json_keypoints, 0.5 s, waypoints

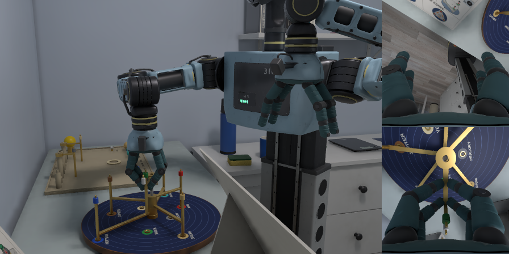R 494 -54 135, -2 2 -100, -68 74 2, 1, tips 19 -8 129, 19 9 130, -19 9 130, -19 -9 130. L 371 263 307, 0 0 -100, 0 -100 0, 112, tips 19 66 131, 19 -66 131, -19 -66 131, -19 66 131. Base. Camera 1007 615 448, -69 -70 -21, -71 70 0
{"right": {"points": [495.9, -55.6, 255.3, 501.1, -61.2, 135.1, 487.0, -45.9, 135.6], "thumb": [18.8, -8.0, 129.5], "index": [18.6, 9.0, 130.2], "middle": [-18.6, 8.6, 130.2], "ring": [-18.6, -8.5, 130.0]}, "left": {"points": [371.7, 263.3, 426.5, 371.5, 197.5, 306.5, 371.4, 329.2, 306.5], "thumb": [18.6, 66.1, 131.0], "index": [18.6, -66.1, 131.1], "middle": [-18.6, -66.1, 131.1], "ring": [-18.6, 66.1, 131.0]}, "base": [0.0, 0.0, 0.000]}

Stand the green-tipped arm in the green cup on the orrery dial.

{"right": {"points": [496.6, -56.2, 238.9, 500.9, -61.0, 118.7, 487.2, -46.3, 119.3], "thumb": [18.7, 17.1, 113.5], "index": [18.6, -30.9, 96.3], "middle": [-18.6, -30.3, 97.6], "ring": [-18.6, 30.2, 98.0]}, "left": {"points": [371.6, 263.2, 426.6, 371.3, 197.5, 306.5, 371.3, 329.2, 306.7]}, "base": [-0.1, 0.1, 0.000]}
